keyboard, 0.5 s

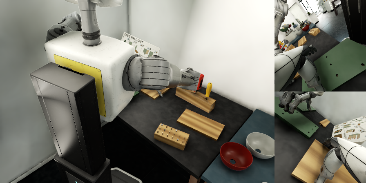R 115 980 1264, -2 100 2, -71 -3 70, 104, tips 6 -34 121, 25 128 125, 7 127 126, -11 126 123. L -124 936 1212, 1 100 -2, -70 3 71, 104, tips 6 37 116, 25 -138 116, 6 -139 116, -11 -139 112. Base. Camera 1736, 0 61 79, 100 0 0

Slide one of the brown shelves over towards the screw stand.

R> d1 s6 q1 thumb 0 4 2 index 0 -3 1 middle 0 -4 2
